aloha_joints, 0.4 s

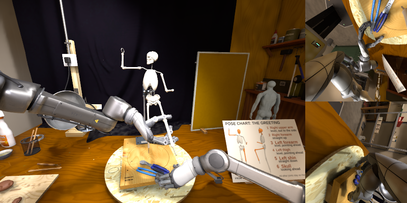R joints 49 56 -49 103 -77 43 64, 602 -75 74, 73 43 -53, -60 77 -21, 86, tips 11 4 133, 26 104 135, -3 108 133, -13 99 131. L joints 119 52 -124 102 28 49 -65, 579 -72 313, 18 -98 3, 68 15 72, 47, tips 11 -1 134, 25 -83 136, 5 -46 124, -4 -93 135. Torso joints 554. Base. Head 0 15. Camera 143 0 542, 97 0 -26, 0 -100 0
[2.071, 0.916, -2.161, 1.776, 0.481, 0.862, -1.129, 0.45, 0.011, -0.001, 0.134, 0.025, -0.083, 0.136, 0.005, -0.046, 0.124, -0.004, -0.093, 0.135, 0.851, 0.986, -0.860, 1.801, -1.347, 0.754, 1.120, 0.83, 0.011, 0.004, 0.133, 0.026, 0.104, 0.135, -0.003, 0.108, 0.133, -0.013, 0.099, 0.131, 0.554, 0.000, 0.000, 0.000, -0.001, 0.262]

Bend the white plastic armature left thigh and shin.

[2.034, 0.872, -2.167, 1.714, 0.567, 1.016, -0.990, 0.31, 0.015, -0.029, 0.135, 0.025, -0.083, 0.135, 0.005, -0.041, 0.121, -0.013, -0.073, 0.135, 0.874, 0.984, -0.901, 1.797, -1.404, 0.775, 1.137, 0.81, 0.011, 0.004, 0.133, 0.024, 0.090, 0.136, 0.024, 0.116, 0.134, -0.012, 0.099, 0.131, 0.553, 0.000, 0.000, 0.000, -0.001, 0.263]
